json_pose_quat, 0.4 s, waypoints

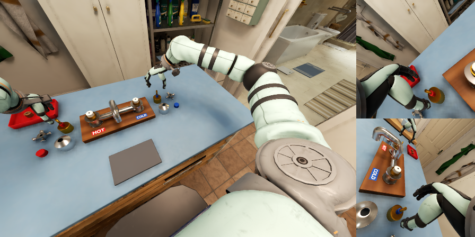R 595 -210 101, 0 0 -100, 62 79 0, 58, tips 12 4 104, 20 75 105, 5 75 105. L 595 202 100, 0 0 -100, -99 -11 0, 57, tips 12 -5 104, 20 -74 105, 5 -74 105. Base. Camera 148 -41 467, 49 -36 -79, -49 -87 8
{"right": {"position": [0.595, -0.210, 0.101], "rotation": [0.001, 0.327, 0.945, 0.001], "gripper": 0.058, "thumb": [0.012, 0.004, 0.104], "index": [0.020, 0.075, 0.105], "middle": [0.005, 0.075, 0.105]}, "left": {"position": [0.595, 0.202, 0.100], "rotation": [0.001, 0.745, -0.667, -0.001], "gripper": 0.057, "thumb": [0.012, -0.005, 0.104], "index": [0.020, -0.074, 0.105], "middle": [0.005, -0.074, 0.105]}, "base": [0.000, 0.000, 0.000]}

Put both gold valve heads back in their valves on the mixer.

{"right": {"position": [0.595, -0.210, 0.097], "rotation": [0.000, 0.328, 0.945, 0.001], "gripper": 0.056, "thumb": [0.012, 0.006, 0.104], "index": [0.020, 0.072, 0.105], "middle": [0.005, 0.072, 0.105]}, "left": {"position": [0.596, 0.202, 0.096], "rotation": [0.001, 0.747, -0.665, -0.001], "thumb": [0.012, -0.004, 0.104]}}
